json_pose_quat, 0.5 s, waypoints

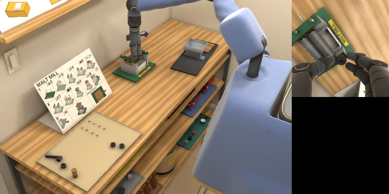R 864 -492 149, 0 1 -100, -75 66 0, 27, tips 0 -25 176, 15 24 178, -15 24 178. Base. Camera -146 1031 1297, 41 -67 -63, -85 -53 1
{"arm": {"position": [0.864, -0.492, 0.149], "rotation": [0.002, -0.415, 0.910, 0.003], "gripper": 0.027, "thumb": [0.000, -0.025, 0.176], "index": [0.015, 0.024, 0.178], "middle": [-0.015, 0.024, 0.178]}, "base": [0.000, 0.000, 0.000]}

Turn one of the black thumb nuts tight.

{"arm": {"position": [0.864, -0.487, 0.150], "rotation": [0.005, -0.803, 0.596, 0.000]}}
